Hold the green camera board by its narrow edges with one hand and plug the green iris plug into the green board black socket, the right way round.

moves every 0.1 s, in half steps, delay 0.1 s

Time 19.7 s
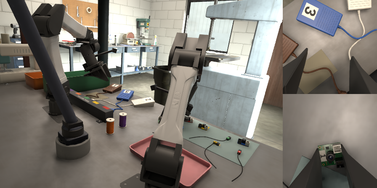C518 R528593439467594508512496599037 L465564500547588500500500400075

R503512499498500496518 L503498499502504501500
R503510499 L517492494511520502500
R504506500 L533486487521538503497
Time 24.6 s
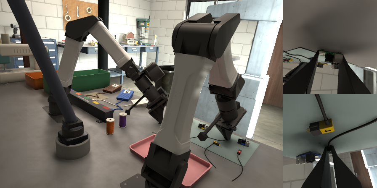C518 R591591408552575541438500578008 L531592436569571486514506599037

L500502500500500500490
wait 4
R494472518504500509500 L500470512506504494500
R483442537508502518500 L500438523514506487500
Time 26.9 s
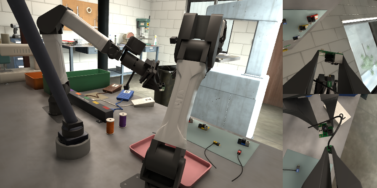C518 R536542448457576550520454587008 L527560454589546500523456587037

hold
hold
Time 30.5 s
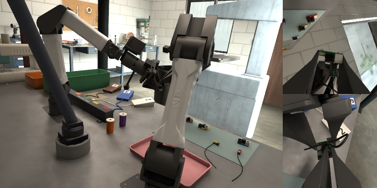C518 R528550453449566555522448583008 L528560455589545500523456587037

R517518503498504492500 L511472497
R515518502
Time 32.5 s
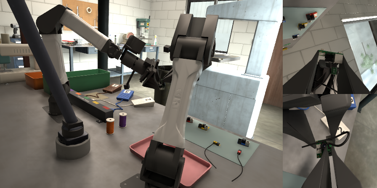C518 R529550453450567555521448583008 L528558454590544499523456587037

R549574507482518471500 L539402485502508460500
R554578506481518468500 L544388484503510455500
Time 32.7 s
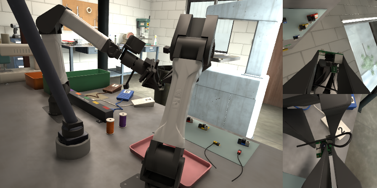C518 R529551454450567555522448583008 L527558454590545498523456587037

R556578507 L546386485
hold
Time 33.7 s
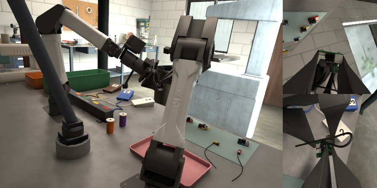C518 R529552454448566553522450584008 L526558454588547499524457587037

R543564506485510470500 L556378479503514446500
R547572506482512467500 L559362474502516441500
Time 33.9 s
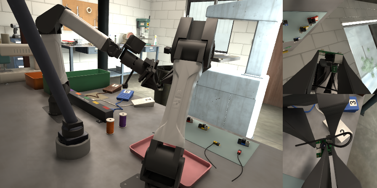C518 R529552454447566552521450584008 L526558454589546499524457587037

R548578505 L563350472502518437500
R550580506481512466500 L563348472
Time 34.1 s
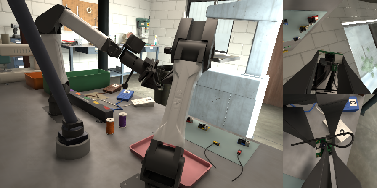C518 R529552454446567552520450584008 L527558453589546499523457587037

hold
R550578506483514462500 L563350472503518435500
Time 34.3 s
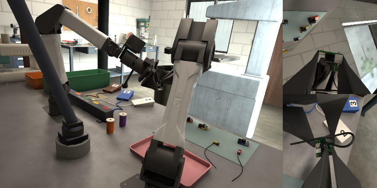C518 R528552454445566551520451585008 L526557453588547499523457587037

hold
hold
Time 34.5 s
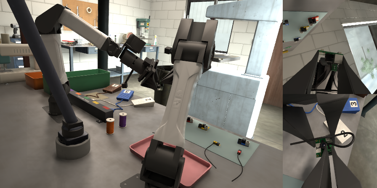C518 R528552454445566551520451585008 L526557453588547499523458587037

hold
R545556505487514467500 L558384480505514447500
R536536505492512470500 L547422490504510461500
R528518504494510474500 L536454498504506472500
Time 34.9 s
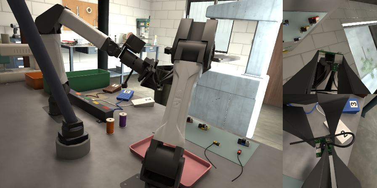C518 R528552454445566552520451585008 L526558453588547499524458587037

R520504502498508480500 L525486505505502484500
R512494500500504488500 L511508509503500495500
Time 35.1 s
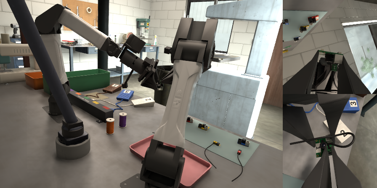C518 R528551454446566552520450584008 L526558454588547499523457587037

R501484498503502495500 L501520510502500504500
R498484499502500497500 L496522507503500506500
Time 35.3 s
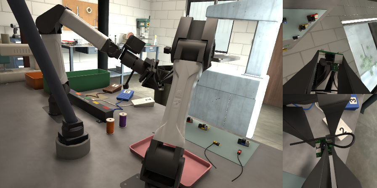C518 R529551454448567553519449584008 L527559454589546500522457587037

hold
hold
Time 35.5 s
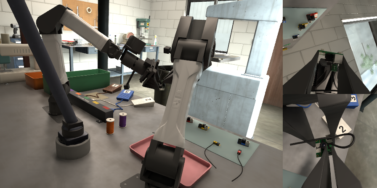C518 R529550454450568553519449584008 L528559455589545500522456587037

R495488497
R495490497 L488520505
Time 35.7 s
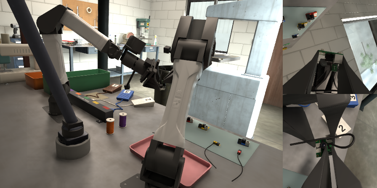C518 R529550454450569553518448584008 L528559455590544500522456587037

R498496499502500501500 L492512502501500505500
R502502501500500500510 L497502501501500503500
R502502501498500499509 L497500501502500501500
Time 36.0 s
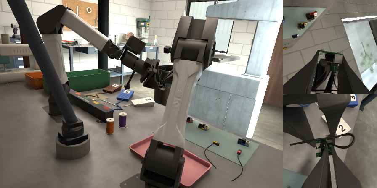C518 R529550454450569553519448584010 L528559455590544500522456587037

R500502500
hold
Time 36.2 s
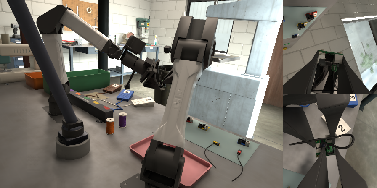C518 R529550454450569553518449584017 L528559454590544499522456587037

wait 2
R503502499
R511494493
R522484482
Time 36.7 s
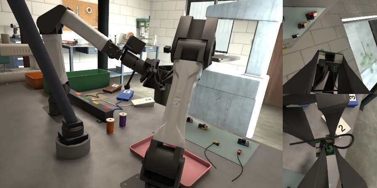C518 R530550454451569553519449584017 L528559454590544500522456587037

R537470473500500500500
R549462464500500500505
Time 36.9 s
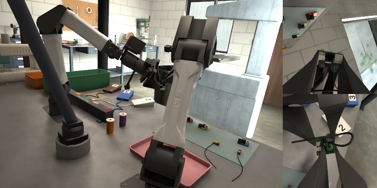C518 R531549453451569553518449584017 L528559454590544500522456587037

R558460460502500501500
R563466455503502499505 L498506499499500502500
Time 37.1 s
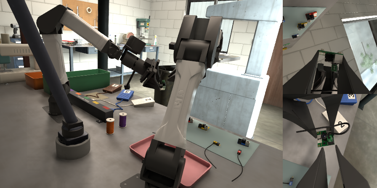C518 R536545450451569553519449584022 L528559454590544500522456587037

R570470446504504500500 L502520489491498508500
R576472436505506499506 L507536476479496516500
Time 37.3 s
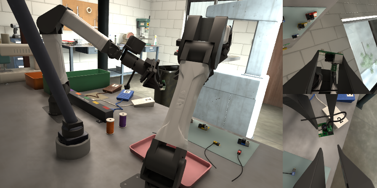C518 R542542446452569554519448583027 L528559454590544499522456587037

R574472427508508498500 L510548467470494520500
R569472424511510497505 L513554457466492522500
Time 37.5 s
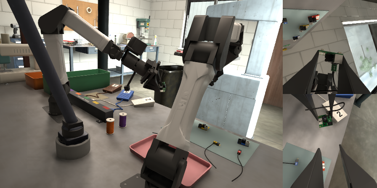C518 R549540440453569556520447582033 L529562453588548498523462589037

R558476427511510497500 L513560454465490524500
R545482438509508496500 L511562453465488524500
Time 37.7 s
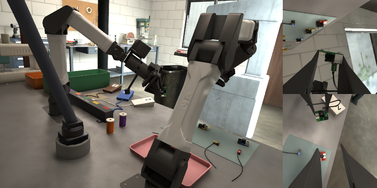C518 R556538433456568559522444580038 L530567449584553495523473593037

R527488460 L506570453467488525500
R510494483504502500500 L505574455469488526500
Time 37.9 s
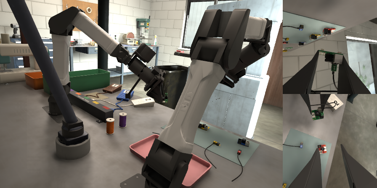C518 R561536427459567562524442578038 L531572445580559492521485597037

L501580462474490522500
R498496499 L499576469481492517500
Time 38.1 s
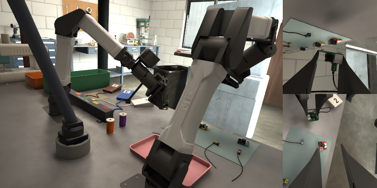C518 R562536425460566563525441577038 L531579441576564489518496598037

L499556481488496509500
L501532491
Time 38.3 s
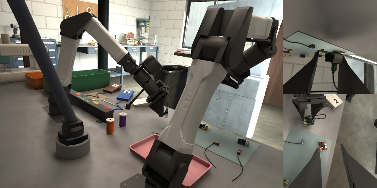C518 R562536424460566563525441577038 L531587438572568487515503599037

L500518496
L500514496
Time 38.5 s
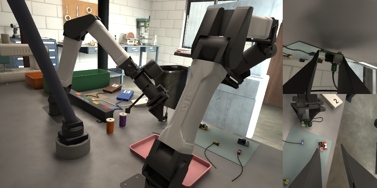C518 R562536424460566563525441577038 L531590437571569486514506599037

L501512498
L503510499
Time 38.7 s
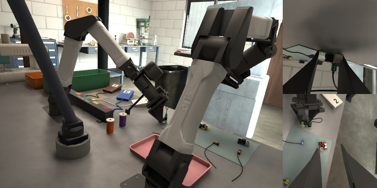C518 R562536424460566563525441577038 L531591437571569485515506599037

hold
L499506497
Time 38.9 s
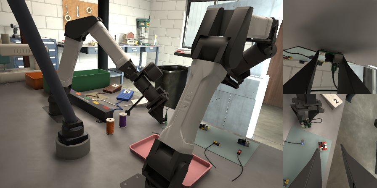C518 R562536424460566563525441577038 L531592437571569485515506599037

hold
hold
L497506498499500502517
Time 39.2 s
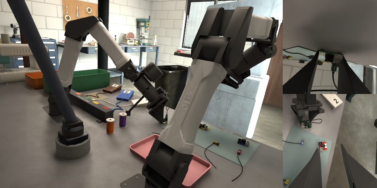C518 R562536424460566563525441577038 L532592437572568485515506599037

hold
hold
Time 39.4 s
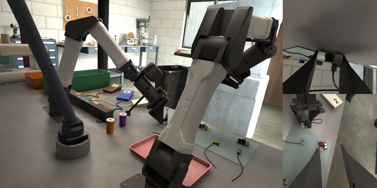C518 R562536424460566563525441577038 L531592437572568485515506599052

hold
L487498499
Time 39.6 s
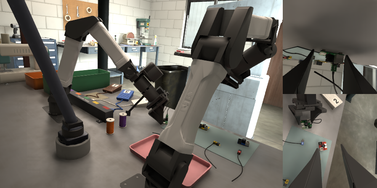C518 R562536424460566563525441577038 L532592437572568486515506599054

L468484500
L458458501
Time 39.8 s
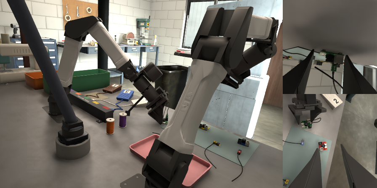C518 R562536424460566563525441577038 L530592437571568486515506599054

L468430500
L467414504
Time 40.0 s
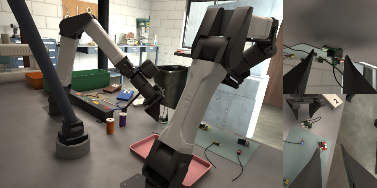C518 R562536424460566563525441577038 L527587437571568485515506599054

L451410509
L426418513
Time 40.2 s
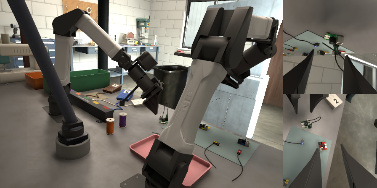C518 R562536424460566563525441577038 L524579438571568485514506599054

L405438517
L396464516
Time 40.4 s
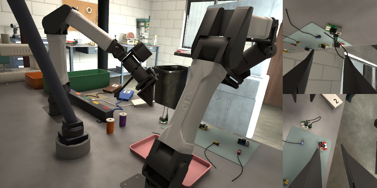C518 R562536424460566563525441577038 L517571439572568485514506599054

L400486514501500503500
L426498508
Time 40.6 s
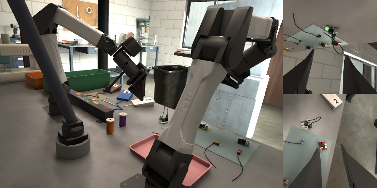C518 R562536424460566563525441577038 L507568441572568485514506599054

L459502504
hold
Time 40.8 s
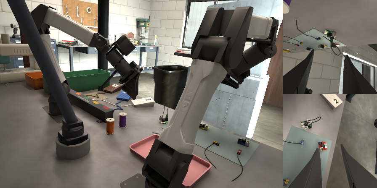C518 R562536424460566563525441577038 L501568442571569486514506599054

hold
L496502500
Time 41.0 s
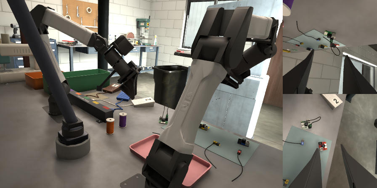C518 R562536424460566563525441577038 L500568442571569486514506599054

hold
hold
